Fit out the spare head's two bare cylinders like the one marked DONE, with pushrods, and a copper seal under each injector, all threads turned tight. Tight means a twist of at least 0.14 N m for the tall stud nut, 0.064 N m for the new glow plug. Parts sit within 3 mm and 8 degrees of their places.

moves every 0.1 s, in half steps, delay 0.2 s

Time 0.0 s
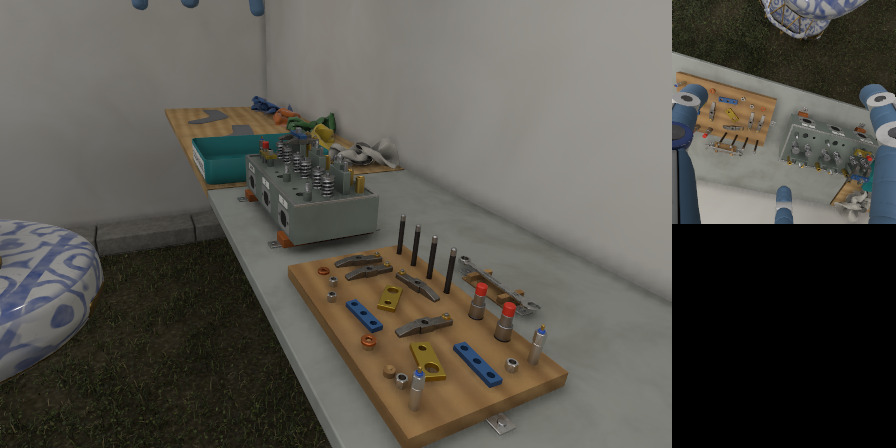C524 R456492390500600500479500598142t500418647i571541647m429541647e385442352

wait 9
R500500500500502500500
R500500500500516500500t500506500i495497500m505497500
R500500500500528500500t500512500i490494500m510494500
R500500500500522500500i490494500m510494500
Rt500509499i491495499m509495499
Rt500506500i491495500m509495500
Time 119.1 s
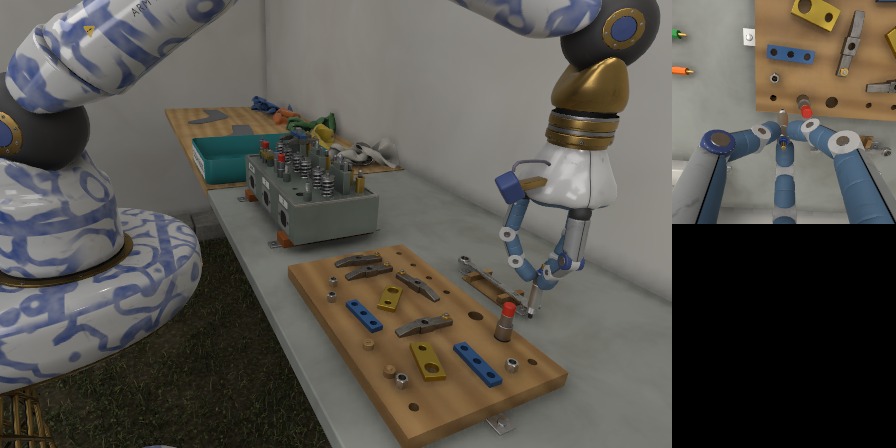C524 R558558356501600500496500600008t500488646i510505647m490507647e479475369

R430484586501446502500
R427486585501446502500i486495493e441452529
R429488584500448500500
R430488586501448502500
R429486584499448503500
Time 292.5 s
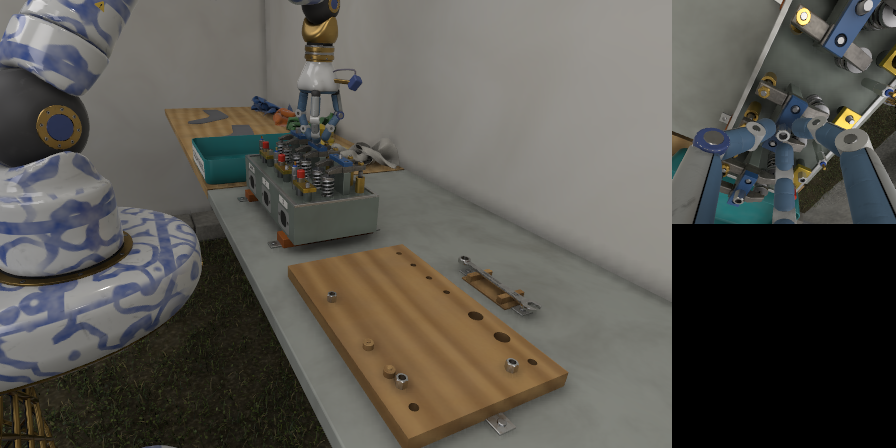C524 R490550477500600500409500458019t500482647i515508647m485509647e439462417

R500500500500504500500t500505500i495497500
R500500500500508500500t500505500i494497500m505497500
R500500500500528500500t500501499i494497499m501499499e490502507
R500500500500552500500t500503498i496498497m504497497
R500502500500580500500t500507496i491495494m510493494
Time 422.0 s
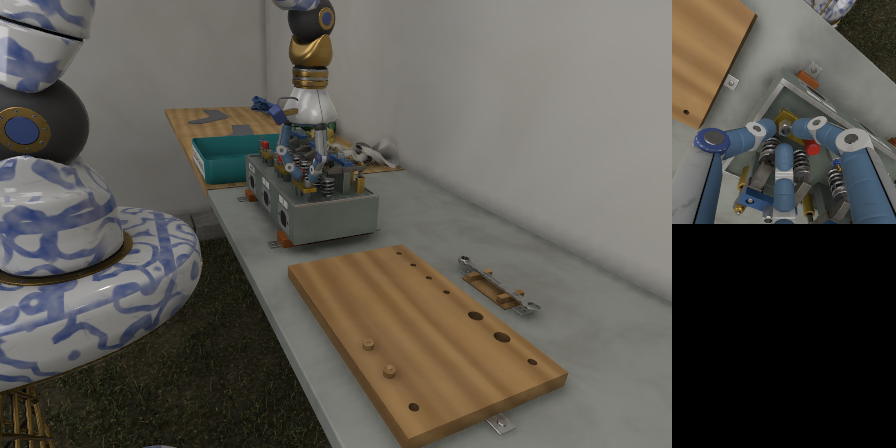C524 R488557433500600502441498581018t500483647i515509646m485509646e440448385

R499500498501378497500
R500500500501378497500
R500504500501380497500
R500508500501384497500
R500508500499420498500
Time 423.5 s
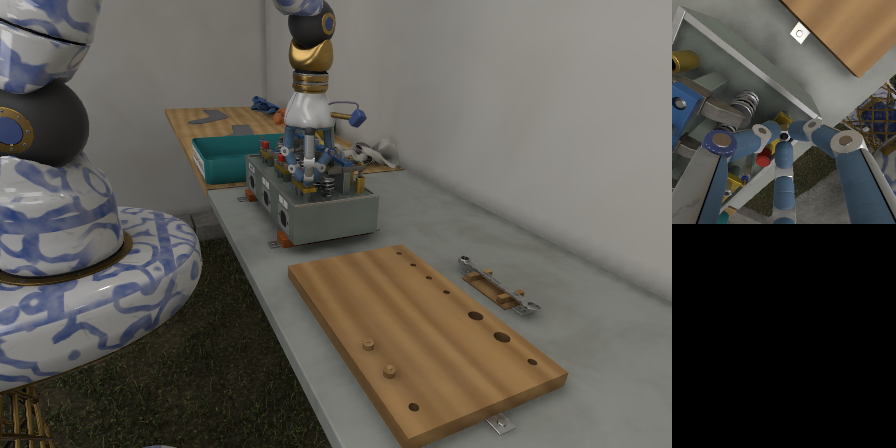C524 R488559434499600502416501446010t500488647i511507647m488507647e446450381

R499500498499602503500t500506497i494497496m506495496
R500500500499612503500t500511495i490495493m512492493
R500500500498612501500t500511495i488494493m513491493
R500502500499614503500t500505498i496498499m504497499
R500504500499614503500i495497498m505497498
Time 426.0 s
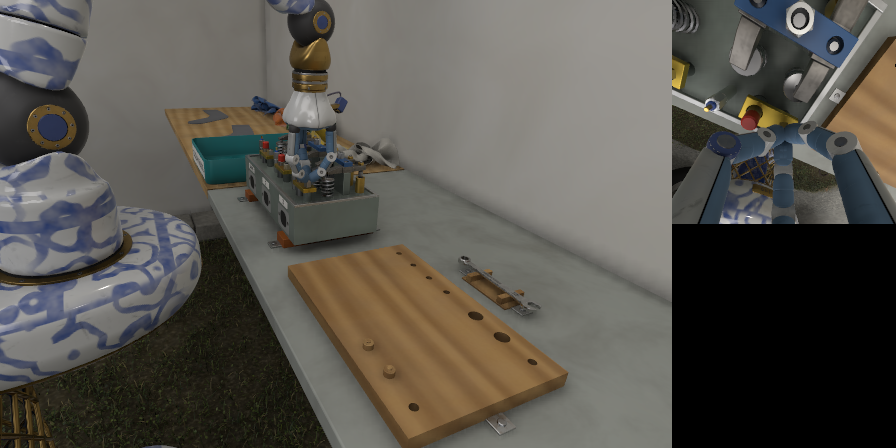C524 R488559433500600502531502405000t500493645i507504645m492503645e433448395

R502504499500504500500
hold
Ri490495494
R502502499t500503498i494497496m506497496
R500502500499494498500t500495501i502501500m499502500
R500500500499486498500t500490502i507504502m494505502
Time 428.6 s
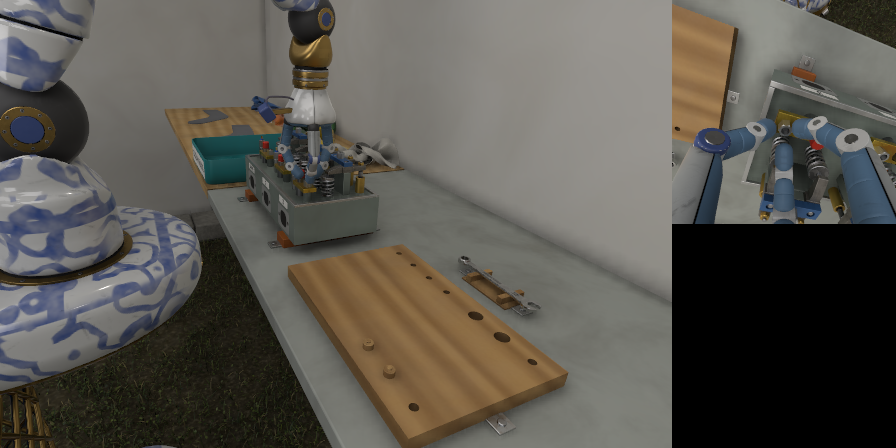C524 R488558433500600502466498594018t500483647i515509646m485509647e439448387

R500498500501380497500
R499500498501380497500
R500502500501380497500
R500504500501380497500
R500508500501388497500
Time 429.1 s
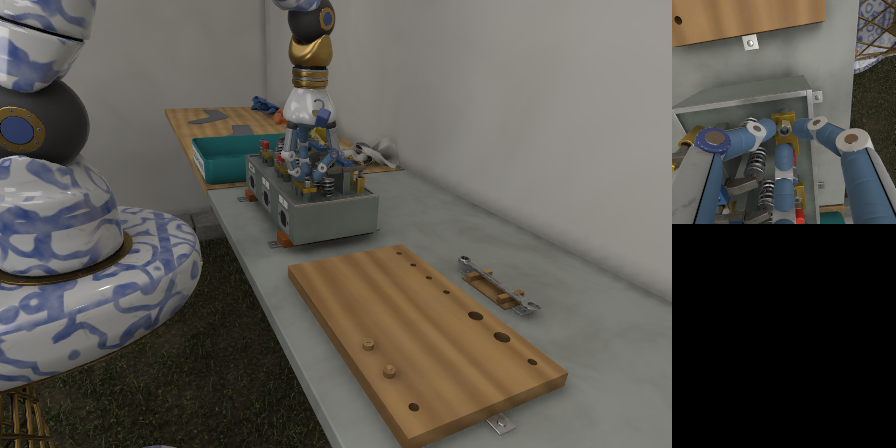C524 R488558433500600502401499512018t500483647i515509646m485509647e442448384

R500506500502428499500
R500502500500472500500
hold
R500500500
Rt500503500i498499500m502499500
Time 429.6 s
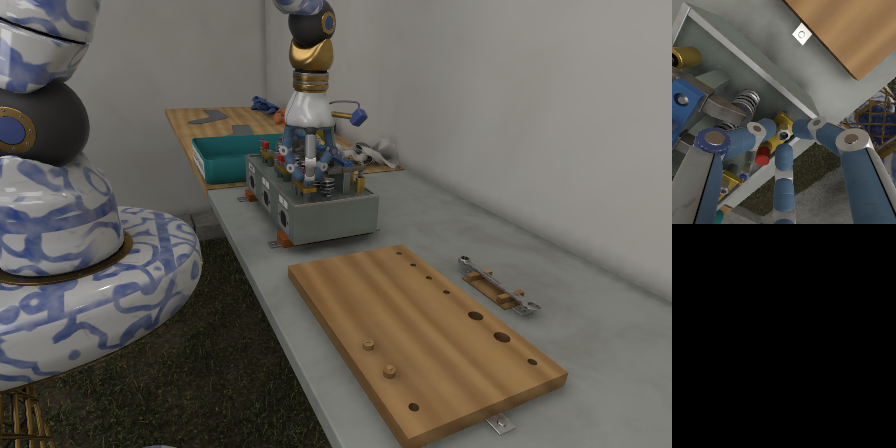C524 R488559433499600502420501440018t500483647i515509646m485509647e445449382

R500502500t500506500i496498500m504497500
R499502498503502501500
Rt500506500i496497500m505497500
R500500500500508500500t500501500i496497500m501500500
R500500500498528501500i496497500
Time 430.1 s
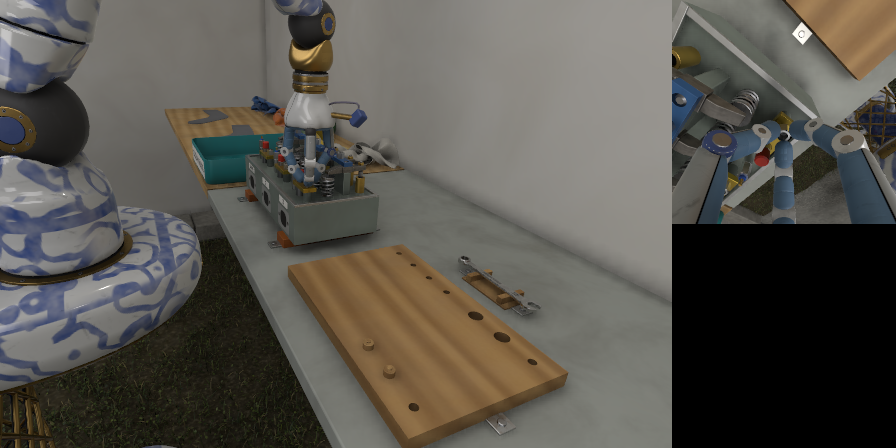C524 R488559433499600503419501441011t500488647i512507647m488507647e445449382

R500502500498552501500t500500499i497499500
R500502500501580502500t500509496i493497496m509494495
R500502500499602503500
R500500500499612503500t500508497
R500502500499614503500i493497496m506495497
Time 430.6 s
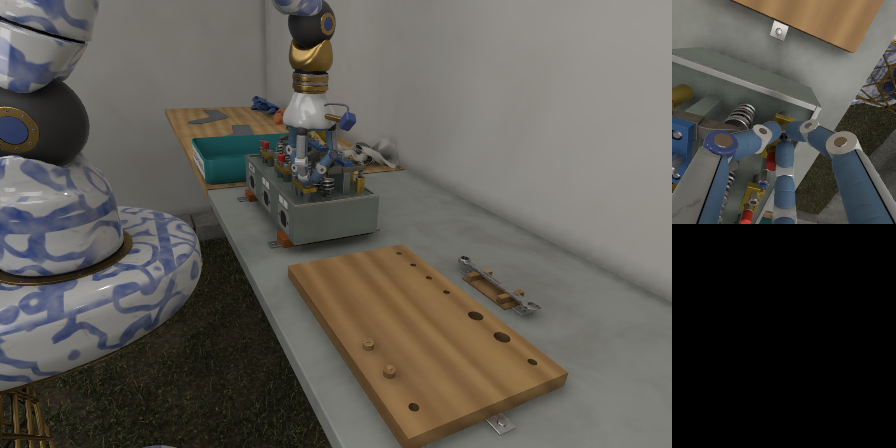C524 R488559433499600503402500483007t500489647i510505647m489507647e444449383

R500504500499614503500m506496497
R500504500497614504500t500504498i493496496m507495496
R500504500497614504500i492495495m508495495
R500504500499614503500t500505497m509494494
R502504499499614503500t500506497i490494494m510494494
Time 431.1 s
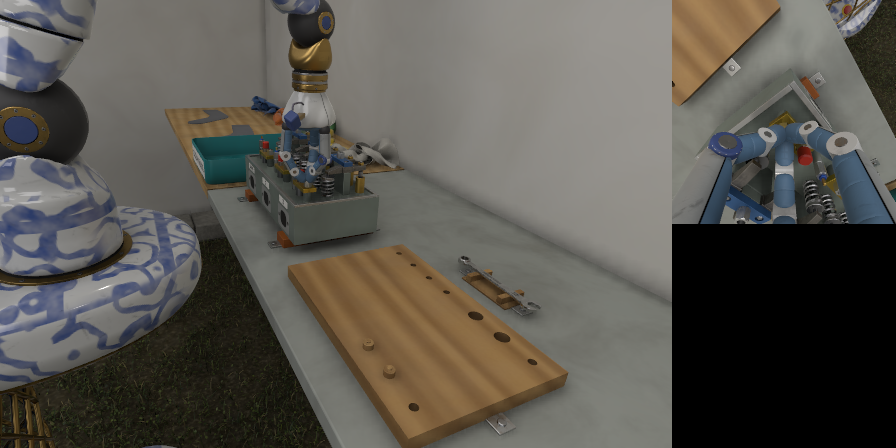C524 R488559433499600502435498576000t500494645i508505645m492505645e441448386

R502504499499616503500t500507496i489494493m511493493
R502504499499616503500t500508496i488493493m512493493
R502504499499614503500i487492492m513492492
R502504499499614503500t500509495i486492491m514492491
R502504499499614503500t500510494i485491490m515492490
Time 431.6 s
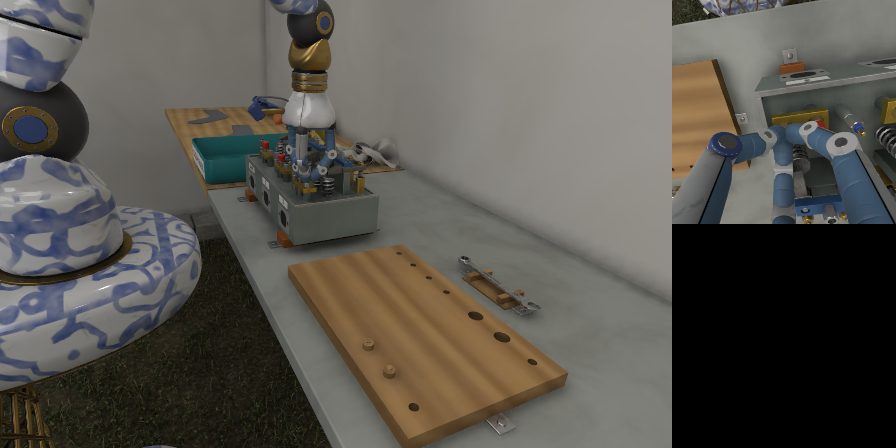C524 R488559433500600503532498595000t500494645i507505645m492504645e439448388

R502504499499614503500t500511494i484491489m516491489
R502504499499614503500
R502504499498616501500t500513493i483490488m518490488
R502504499498614501500t500513492i482489487m519490487e488502520
R502504499499614503500t500514491i481489486m520489486
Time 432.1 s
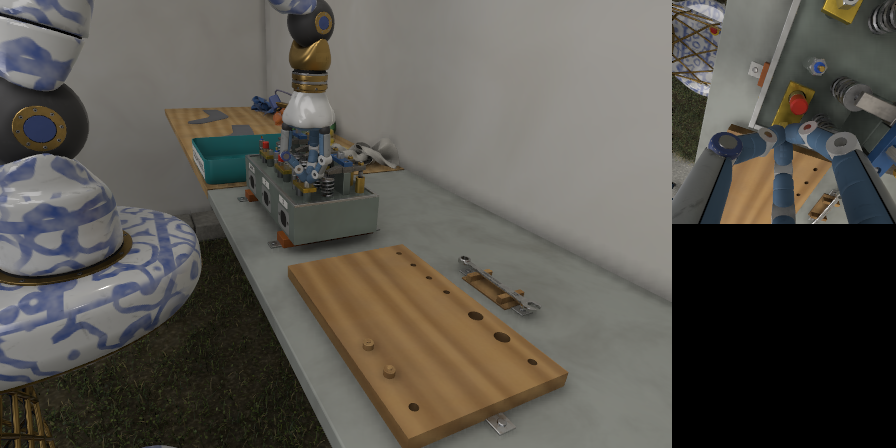C524 R488559434500600503598500520000t500494645i507504645m492504645e437448391

R502504499499606503500t500515491i480488485m521489485
R502504499498568501500t500516490i479488484m521488484
R500504500500528500500t500517489i478487483m522488483
Ri477487482m523488482
Rt500518488i476486481m524487481
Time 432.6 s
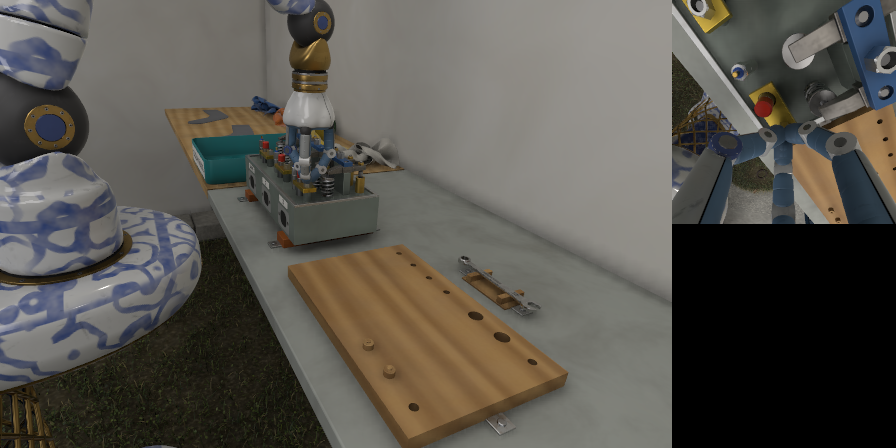C524 R488559434500600502582501442000t500494645i507504645m492503645e434448394

R502504499500502500500t500519488i475486480m525487480
R502504499498526501500t500520487i475485479m526486479
R502504499498552501500t500520486i474485478m527486478
R500504500498566501500t500521486i473485477m527485477
R500504500500564500500t500522485i472484476m528485476
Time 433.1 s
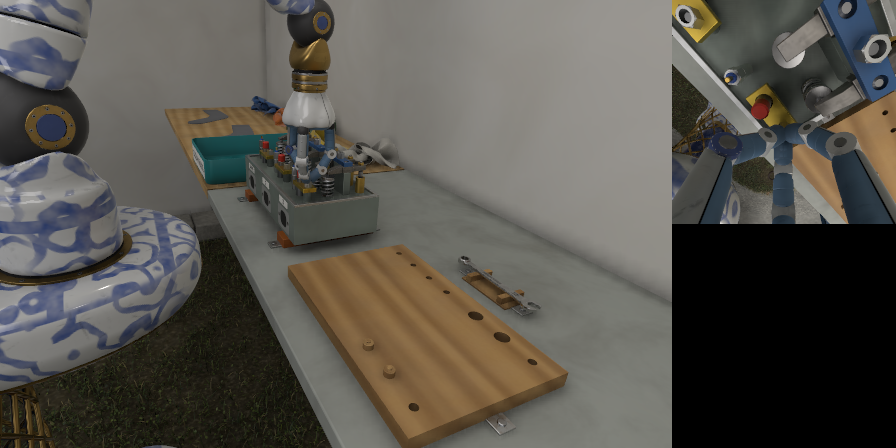C524 R488559434500600502573502431000t500494645i507504645m492503645e434448394

R502504499500540500500
R502504499500516500500
hold
hold
R500500500
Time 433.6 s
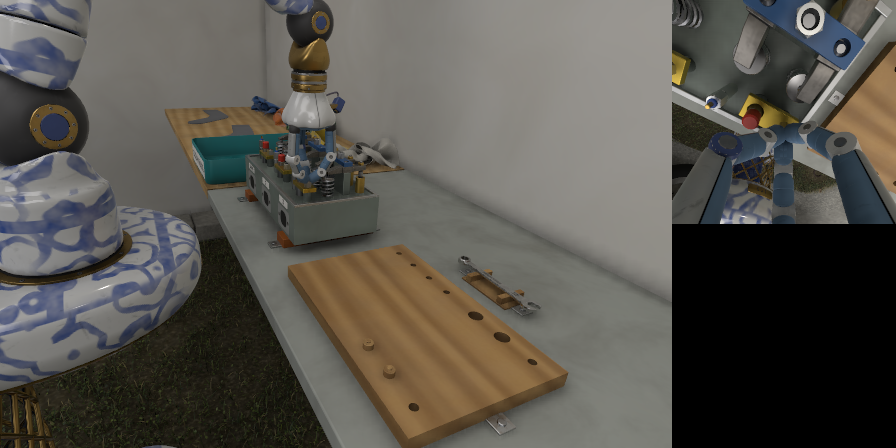C524 R487559434500600502544502410000t500494645i507504645m493504645e433449396

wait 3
R502502499
R502504499t500515489i478488482m522488482
Rt500498497i495498494m504498494
R502498499t500484501i512507500m488507500
R500480500t500481502i516510502m485510502
R500454500m484510503
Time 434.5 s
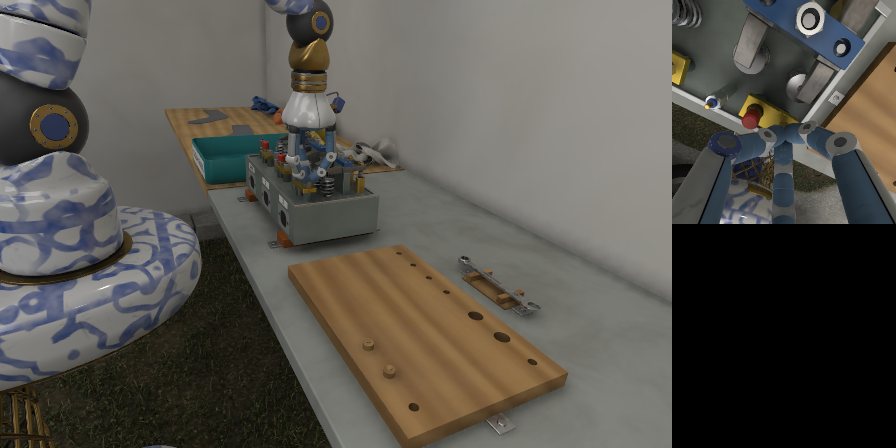C524 R488559433500600502544502410000t500493644i508504645m492503645e433449396

R499430498500496500500i509505502m491506502
R498416496500490500500i503502501m497502501
R493412495500478500500
R489414492500470500500
R481418490498466501500
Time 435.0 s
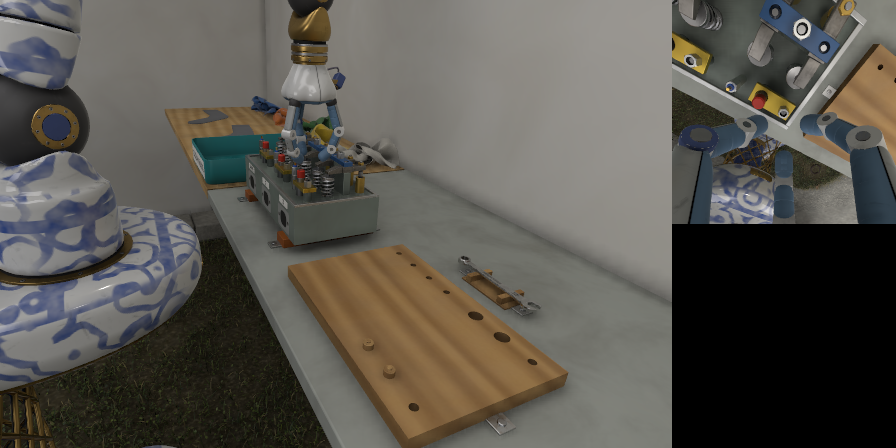C524 R487546433500600502547502412036t500474646i523513647m477513646e429446389

R472424485498464501500
R458436479500464500500
R446450474500466500500
R447466476498472501500
R456482480498478501500
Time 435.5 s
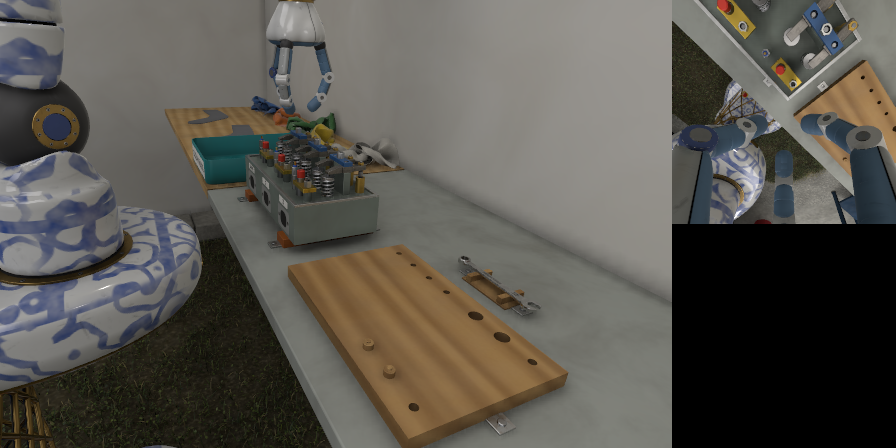C524 R481525430501600502571501430036t500474646i523513647m477513647e420443377

R474494489
hold
hold
hold
hold
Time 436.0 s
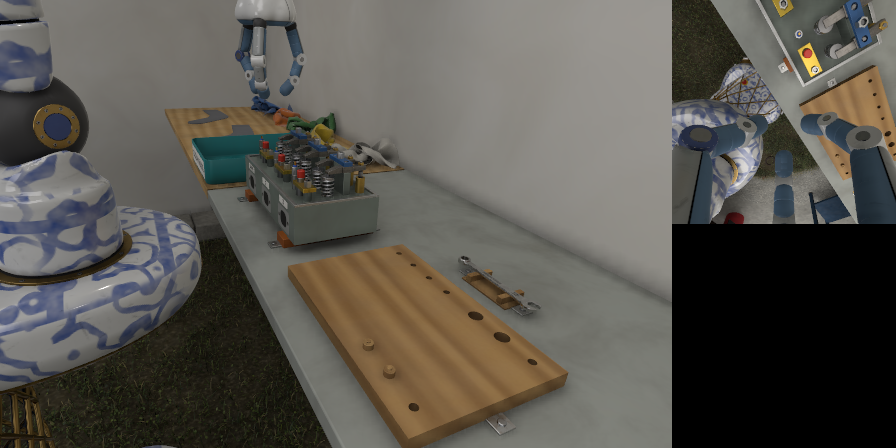C524 R472520425501600502581501442036t500474646i523513647m477513647e415442368

hold
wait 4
R500500500500498500500
hold
hold
hold
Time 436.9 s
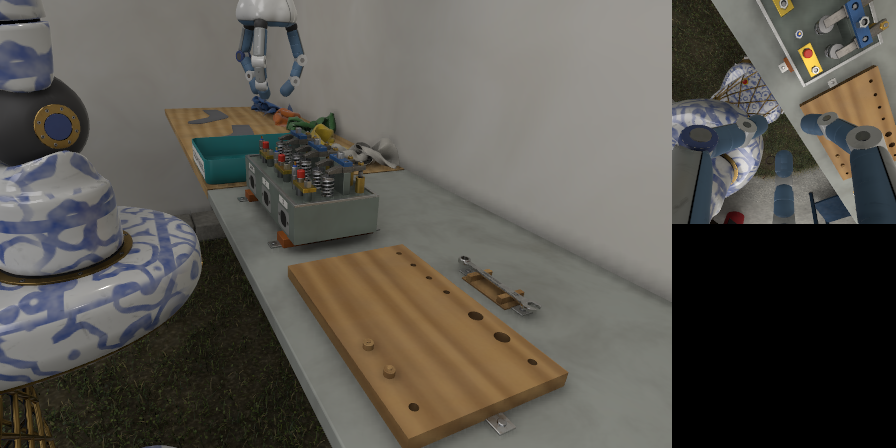C524 R472520425500600502582501442036t500474646i523513647m477513647e415442368

hold
hold
hold
hold
hold
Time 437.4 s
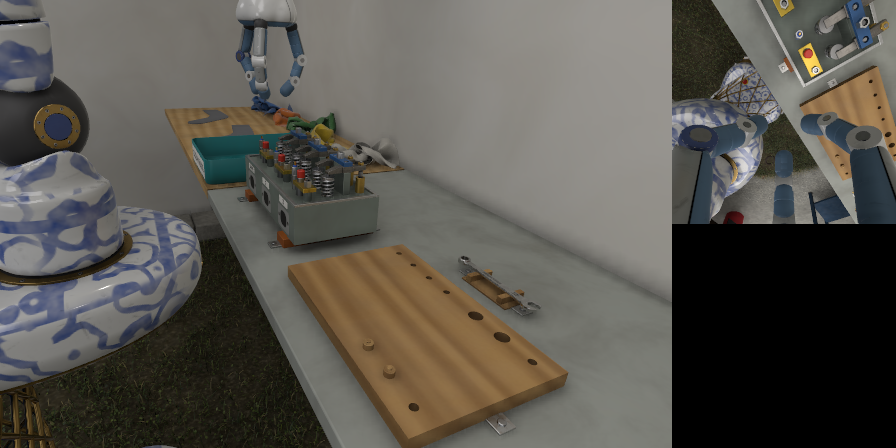C524 R472520425500600502582501442036t500474646i523513647m477513647e415442368

done
